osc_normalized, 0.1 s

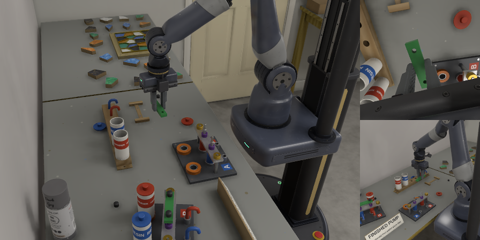R 445 -44 130, 0 0 -100, -99 -13 0, 20. Base. Camera 702 975 808, -25 -78 -57, -96 30 2

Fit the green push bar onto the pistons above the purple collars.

[-0.087, 0.113, 0.017, 0.005, -0.001, -0.024, 0.75, 0.000, 0.000, 0.000]
